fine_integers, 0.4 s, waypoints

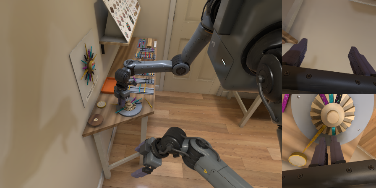R 476 -201 52, 6 7 -100, -76 65 0, 13. L 330 211 156, 56 0 -83, 0 100 0, 94. Base. Camera 305 520 794, 5 -74 -67, -100 -9 3
47582,-20121,5162,-12807,27740,583,1279,33018,21103,15622,2,25445,48,9400,0,0,0

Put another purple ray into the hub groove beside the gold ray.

48584,-30842,5190,-19221,24612,185,2179,33017,21014,15607,-2,25445,38,9400,-11,-18,-1
